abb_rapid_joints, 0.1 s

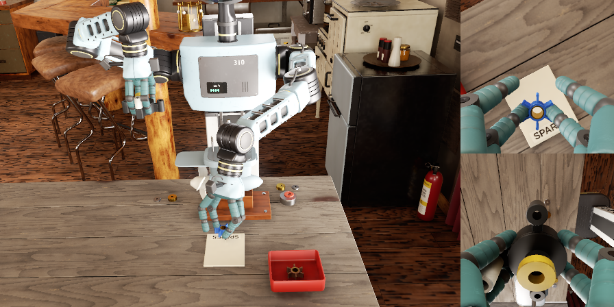R joints 131 47 -103 94 -61 105 49, 446 -218 325, 0 0 -100, -100 1 0, 41, tips 19 -29 131, 19 29 131, -19 28 130, -19 -28 130. L joints 93 0 -104 45 -85 59 -73, 662 -25 89, 35 -20 -91, -49 -87 0, 37, tips 19 27 131, 19 -27 131, -19 -17 133, -19 17 133. Torso joints 653. Base. Camera 1439 32 714, -88 -3 -48, -1 100 -4
T_ROB_R: MoveAbsJ [131.5,46.6,-103.3,94.1,-60.6,105.3,48.6], vmax, fine, tool0;
T_ROB_R: g_MoveTo 41.3;
T_ROB_R: Set_thumb [18.7,-28.7,130.6];
T_ROB_R: Set_index [18.6,28.8,130.6];
T_ROB_R: Set_middle [-18.6,28.3,130.2];
T_ROB_R: Set_ring [-18.6,-28.2,130.3];
T_ROB_L: MoveAbsJ [92.8,0.1,-103.8,45.0,-84.8,59.1,-73.4], vmax, fine, tool0;
T_ROB_L: g_MoveTo 37.1;
T_ROB_L: Set_thumb [19.0,26.8,131.2];
T_ROB_L: Set_index [18.6,-26.6,131.2];
T_ROB_L: Set_middle [-18.6,-16.6,133.1];
T_ROB_L: Set_ring [-18.6,17.2,132.9];
Set_torso [653.0];
Set_base [0.0,0.0,0.0];

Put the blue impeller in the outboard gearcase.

T_ROB_R: MoveAbsJ [131.4,46.7,-103.3,94.3,-60.7,105.1,48.7], vmax, fine, tool0;
T_ROB_R: g_MoveTo 26.3;
T_ROB_R: Set_thumb [18.7,-15.3,127.6];
T_ROB_R: Set_index [21.6,5.9,123.7];
T_ROB_R: Set_middle [-15.6,5.4,122.3];
T_ROB_R: Set_ring [-15.6,-5.2,122.5];
T_ROB_L: MoveAbsJ [99.8,1.3,-107.1,51.7,-84.5,62.4,-57.4], vmax, fine, tool0;
T_ROB_L: Set_thumb [19.0,27.0,131.2];
T_ROB_L: Set_index [18.6,-27.2,131.2];
T_ROB_L: Set_middle [-18.6,-12.0,132.0];
T_ROB_L: Set_ring [-18.6,13.5,131.9];
Set_torso [654.4];
Set_base [-0.2,0.1,0.0];
